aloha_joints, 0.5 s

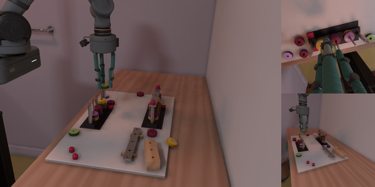R joints 24 -69 27 122 -8 36 6, 424 160 154, 0 1 -100, 49 -87 -1, 35. Torso joints 891. Base. Camera 722 -754 504, -15 91 -38, 98 17 3
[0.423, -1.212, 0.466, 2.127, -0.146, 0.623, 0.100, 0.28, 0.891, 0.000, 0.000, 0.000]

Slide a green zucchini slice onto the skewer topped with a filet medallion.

[0.479, -1.215, 0.428, 2.192, -0.143, 0.601, 0.056, 0.24, 0.891, 0.000, 0.000, 0.000]
